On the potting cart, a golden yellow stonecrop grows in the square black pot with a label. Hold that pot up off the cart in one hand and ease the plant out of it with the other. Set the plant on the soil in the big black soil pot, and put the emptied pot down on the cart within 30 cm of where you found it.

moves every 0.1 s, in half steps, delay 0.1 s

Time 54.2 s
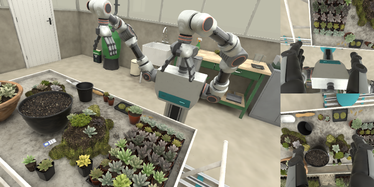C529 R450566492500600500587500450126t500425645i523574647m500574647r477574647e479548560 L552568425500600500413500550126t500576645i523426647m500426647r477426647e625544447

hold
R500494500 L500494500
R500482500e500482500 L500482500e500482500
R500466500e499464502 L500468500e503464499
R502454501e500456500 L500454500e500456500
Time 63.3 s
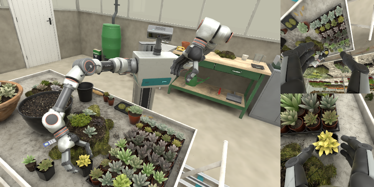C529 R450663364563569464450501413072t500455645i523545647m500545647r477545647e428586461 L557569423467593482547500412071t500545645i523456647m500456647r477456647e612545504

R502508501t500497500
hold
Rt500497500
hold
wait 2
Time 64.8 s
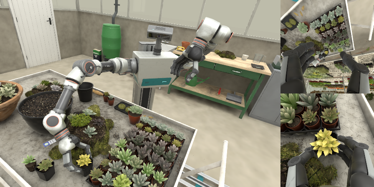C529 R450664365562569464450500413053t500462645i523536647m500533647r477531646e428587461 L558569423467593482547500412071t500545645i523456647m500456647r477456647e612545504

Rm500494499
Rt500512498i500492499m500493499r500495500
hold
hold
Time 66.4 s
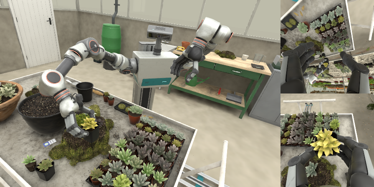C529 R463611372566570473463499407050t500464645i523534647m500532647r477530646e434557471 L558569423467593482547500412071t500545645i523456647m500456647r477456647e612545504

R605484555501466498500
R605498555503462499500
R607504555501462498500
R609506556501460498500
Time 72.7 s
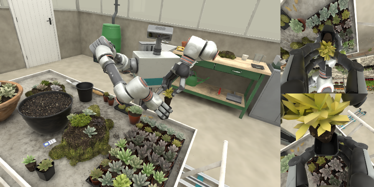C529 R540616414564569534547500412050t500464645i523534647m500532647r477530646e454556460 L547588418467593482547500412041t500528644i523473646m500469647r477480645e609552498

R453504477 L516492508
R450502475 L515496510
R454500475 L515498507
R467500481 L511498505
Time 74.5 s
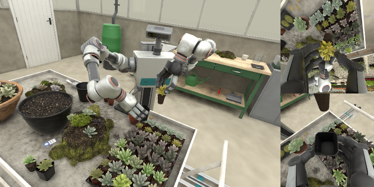C529 R507617410568569525535500406050t500464645i523534647m500532647r477530646e435560474 L532586420465593487535500406041t500528644i523473646m500469647r477480645e603550489

B501501443
B501502437
B501502433
B501502429
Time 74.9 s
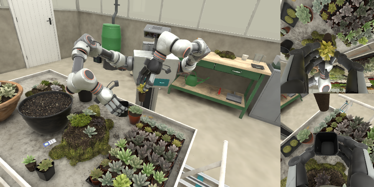C529 R479617418571569513517500402050t500464645i523534647m500532647r477530646e419560495 L505587423463593494517500402041t500528644i523474646m500469647r477480645e587550478

B501502426
B501502423
B501502421
B501502419
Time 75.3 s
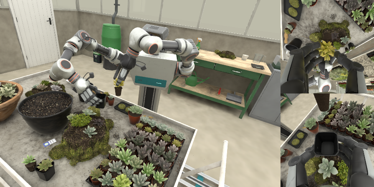C529 R446617436572569496494500400050t500464645i523534647m500532647r477530646e405560526 L473587435463593502494500400041t500528644i523474646m500469647r477480645e565550470

B501502418
B501502418
L500498500499500502500 B500502418
B500502419
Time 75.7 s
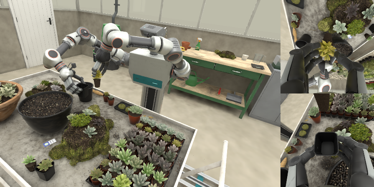C529 R416617464569569478469500405050t500464645i523534647m500532647r477530646e399560561 L441587456465593511469500405041t500528644i523474646m500469647r477480645e539550466

B500503421
B500503423
L503500499 B500502426
B499501430
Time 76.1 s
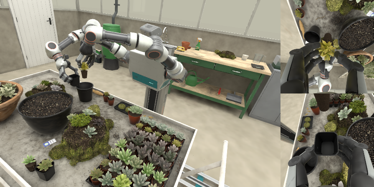C529 R397617493562569464450500414050t500464645i523534647m500532647r477530646e400560586 L420586479467593518450499414041t500528644i523474646m500469647r477480645e521550468

B499502435
B500502440
B500501444
R502500497502500501500 B500501450
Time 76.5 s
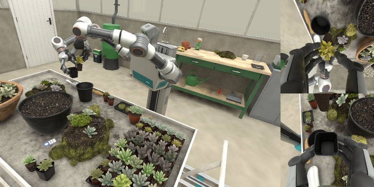C529 R384617527553569450432500427050t500464645i523534647m500532647r477530646e409560620 L404586509472593525432499427041t500528644i523474646m500469647r477480645e498550476

R500500500 B499501456
B499501463
B500501470
B500500477
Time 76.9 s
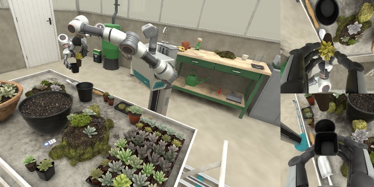C529 R380617548546569444423500437050t500464645i523534647m500532647r477530646e417559636 L398586527476593529423499436041t500528644i523474646m500469647r477480645e488550481

B500500484
B500500491
hold
hold
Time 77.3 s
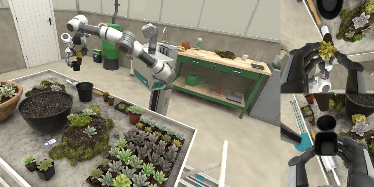C529 R379617554543570443420500440050t500464645i523534647m500532647r477530646e419559640 L396587533477593530420499440041t500528644i523474646m500469647r477480645e485550483

hold
hold
hold
Rm500493498r500495498 L499504480500494500500
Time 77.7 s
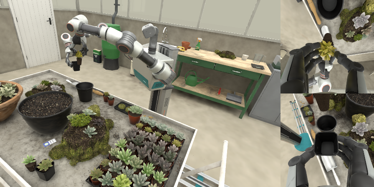C529 R379617554543570443420500440050t500464645i523534647m500532647r477530646e419559639 L396586533477593530420499440041t500528644i523474646m500469647r477480645e485550483

L495508456503488499500
L493510434506482499500
L492514416507474497500
L491516406508464495500
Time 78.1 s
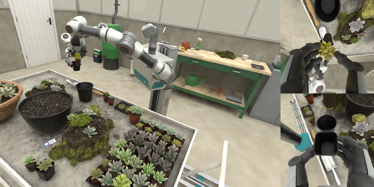C529 R379617554543570443420500440050t500464645i523534647m500532646r477529645e419559639 L395588522474592529428502431041t500528644i523474646m500469647r477480645e488550474

L490518401509458497500m500514496
L491518399509454497500e521512442
L489518398509450497500e519514448
L490518401510450495500e517518451
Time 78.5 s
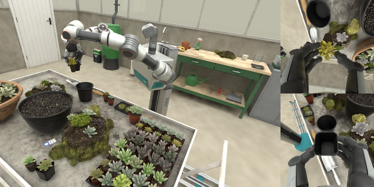C529 R379617554543570443420500440050t500464645i523534647m500532646r477529645e419559640 L393592500467591526454509412041t500528644i523474646m500470647r477480645e492552462

L491516404510450495500e514520457
L491516404509448497500e513522458
L489516403509450497500
L488518400509452497500e505526470
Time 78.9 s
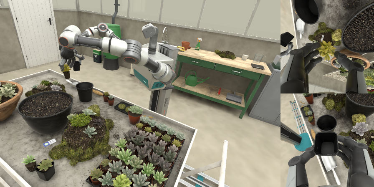C529 R379617554543570443420500440050t500464645i523534647m500532646r477529645e419559639 L390596478461590520492518402041t500528644i523474646m500470647r477480645e495557453

L488520400509454497500e501530472
L488524400509458497500
L489528403507464497500
L492538416504474498500
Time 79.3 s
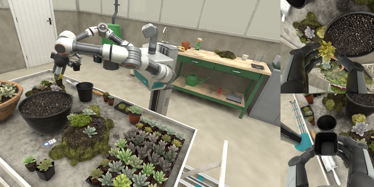C529 R379617554543570443420500440050t500464645i523534647m500532646r477529645e419559639 L388601455458590513525525407041t500528644i523474646m500470647r477480645e494564448

L494548432503484499500e490542479
L494548451
L496546469
L499536487
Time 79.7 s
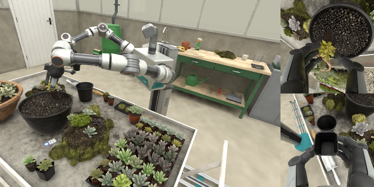C529 R379617554543570443420500440050t500464645i523534647m500532646r477529645e419559639 L386611442458590511534527410041t500528644i523474646m500470647r477480645e493572444

L502526497
L502518497497500501500
L503516492496500500500
L504514491495500497500
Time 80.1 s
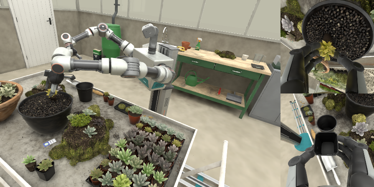C529 R379617554543570443420500440050t500464645i523534647m500532646r477529645e419559639 L387616440457590510534526410041t500528644i523474646m500470646r477480645e494574443

L505510489495500497500
L504506486494500498500
L505502484492500497500
L505502484489500495500
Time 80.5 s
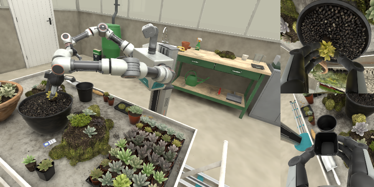C529 R379617554543570443420500440050t500464645i523534647m500532646r477529645e419559639 L388618437459591506535522409041t500528644i523474646m500470646r477480645e494573442

L504502486487498494500
L508502488487498494500e497496505
L506502490487500494500e498500503
L499502490489500495500
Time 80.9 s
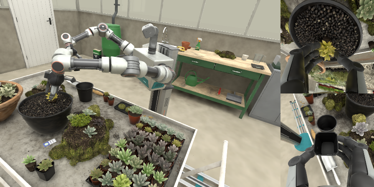C529 R379617554543570443420500440050t500464645i523534647m500532646r477529645e419559639 L389619434463593498536512407041t500528644i523474646m500470646r477480645e494572444

L492502495491500496500
L486502500492500497500i500505500
L486504507
L491504513
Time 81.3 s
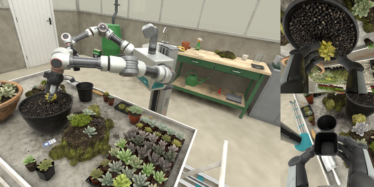C529 R379617554543570443420500440050t500464645i523534647m500532646r477529645e419559639 L388618434465593493536506407041t500528644i523474646m500470646r477480645e490573447

L499502516
L507500514
L513500509
L513502499
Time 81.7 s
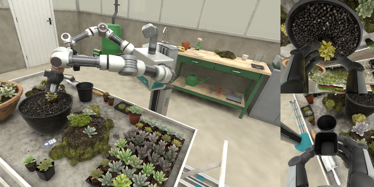C529 R379617554543570443420500440050t500464645i523534647m500532646r477529645e419559639 L388619437465593492536506407041t500528644i523474647m500470646r477480645e492571446

L509502489
L501500487
L496502488
L492502495
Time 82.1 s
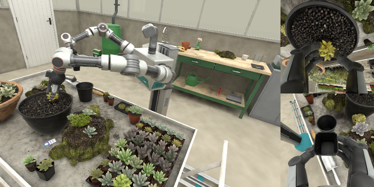C529 R379617554543570443420500440050t500464645i523534647m500532646r477529645e419559639 L389619435465593492536506407041t500528644i523474647m500470646r477480645e493571445

L491502499
L495504504
L498504506
L501502503
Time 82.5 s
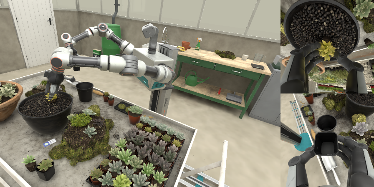C529 R379617554543570443420500440050t500464645i523534647m500532646r477529645e419559639 L388619435465593492536506407041t500528644i523474647m500470646r477480645e492572446

hold
hold
hold
hold
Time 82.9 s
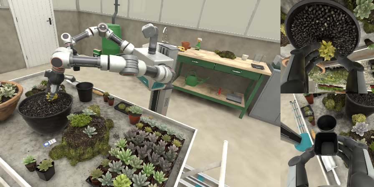C529 R379617554543570443420500440050t500464645i523534647m500532646r477529645e419559639 L388619436465593492536506407041t500528644i523474647m500470646r477480645e492572446

hold
hold
hold
Rr500496500
